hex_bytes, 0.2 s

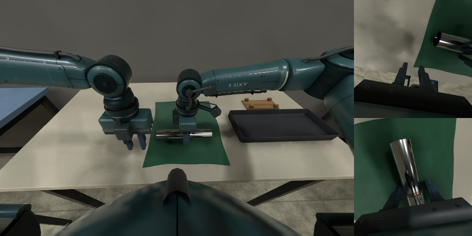R 31 361 271, 0 100 -1, 2 -1 -100, 58. L -120 307 193, 0 100 -8, 100 0 1, 29. Base. Head 0 45. Camera 380, 0 71 71, 100 0 0

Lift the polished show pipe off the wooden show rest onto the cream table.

82E82C65C7EF801791BC9800800800800800800BCF800800800800800
